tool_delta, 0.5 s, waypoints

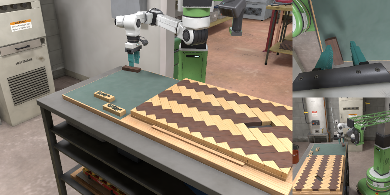R -78 530 1484, 0 100 -1, -51 -1 -86, 46. Base. Camera 618, -1 45 89, 100 2 0

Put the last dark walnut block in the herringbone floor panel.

R459471512500500492500 B500500500
